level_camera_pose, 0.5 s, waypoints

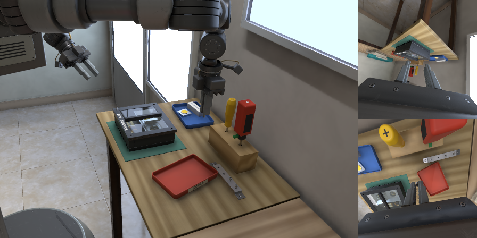R 110 473 874, 0 100 0, 40 0 -92, 8. L -308 509 1173, 71 57 -42, 51 0 86, 36. Base. Camera 658, 3 50 86, 100 -6 0
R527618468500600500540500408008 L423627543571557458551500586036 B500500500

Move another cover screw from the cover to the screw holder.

R543627450500600500540500408006 L423627543570557457552500585036
